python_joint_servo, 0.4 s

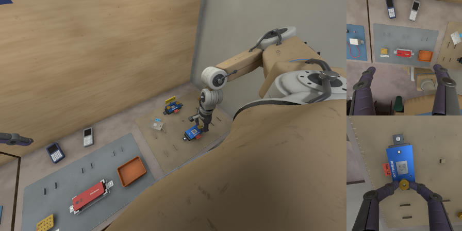R joints 83 71 -116 133 -66 -24 166, 212 -375 45, 0 0 -100, 95 -31 0, 19, tips 0 -18 145, 0 17 146. L joints 137 22 -109 101 -83 42 -106, 358 198 373, 0 0 -100, 0 -100 0, 126, tips 0 75 146, 0 -74 147. Torso joints 570. Base. Head -42 54. Camera 71 -50 606, 43 -39 -82, -67 -75 0
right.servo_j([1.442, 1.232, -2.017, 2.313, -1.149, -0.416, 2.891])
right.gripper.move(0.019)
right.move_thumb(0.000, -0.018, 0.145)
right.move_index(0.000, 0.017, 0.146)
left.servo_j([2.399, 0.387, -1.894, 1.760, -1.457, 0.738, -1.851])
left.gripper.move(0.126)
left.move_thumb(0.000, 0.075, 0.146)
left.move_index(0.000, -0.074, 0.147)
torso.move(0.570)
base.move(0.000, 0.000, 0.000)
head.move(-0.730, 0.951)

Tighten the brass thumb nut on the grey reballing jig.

right.servo_j([1.426, 1.233, -1.994, 2.310, -1.159, -0.408, 2.242])
right.gripper.move(0.027)
right.move_thumb(0.000, -0.023, 0.145)
right.move_index(0.000, 0.022, 0.146)
left.servo_j([2.399, 0.386, -1.894, 1.759, -1.457, 0.738, -1.852])
head.move(-0.728, 0.950)
